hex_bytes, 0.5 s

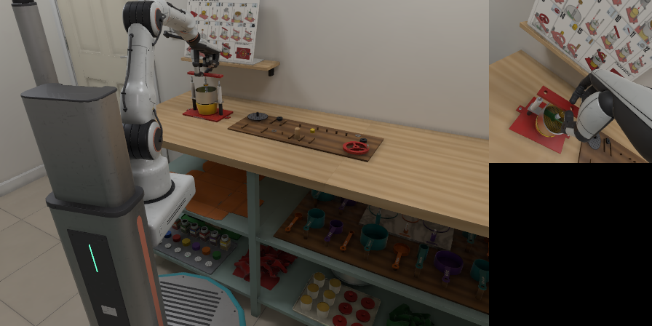R -199 446 1689, 2 100 3, 52 -3 85, 9, tips 24 45 154, 25 86 156, 9 64 90, -14 60 80, -31 59 72. Base. Camera 1495, -1 48 88, 100 3 0

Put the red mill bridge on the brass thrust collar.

8087F085380781983AFFF800800800800800800800800800800800800800800800800800800
